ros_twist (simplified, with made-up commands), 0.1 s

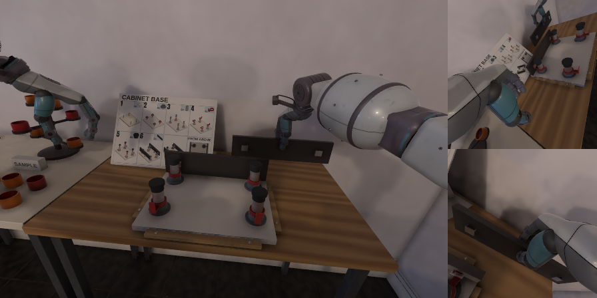R 1023 -73 137, -1 1 -100, 95 31 0, 10, tips 22 45 151, 34 75 154, 9 75 153. L 608 456 215, 0 0 -100, -93 37 0, 52, tips 21 -22 153, 34 -94 155, 9 -94 155. Camera 282 -114 436, 85 32 -43, 37 -93 5

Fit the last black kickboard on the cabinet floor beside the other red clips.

right_twist: {linear: {x: -0.090, y: 0.031, z: 0.140}, angular: {x: 0.00, y: -0.01, z: 0.72}}
right_gripper: {position: 0.000}
right_thumb: {thumb_x: 0.000, thumb_y: 0.000, thumb_z: 0.000}
right_index: {index_x: 0.000, index_y: 0.000, index_z: 0.000}
right_middle: {middle_x: 0.000, middle_y: 0.000, middle_z: 0.000}
left_twist: {linear: {x: 0.001, y: 0.000, z: 0.000}, angular: {x: 0.00, y: 0.00, z: 0.00}}
left_gripper: {position: 0.052}
left_thumb: {thumb_x: 0.000, thumb_y: 0.000, thumb_z: 0.000}
left_index: {index_x: 0.000, index_y: 0.000, index_z: 0.000}
left_middle: {middle_x: 0.000, middle_y: 0.000, middle_z: 0.000}
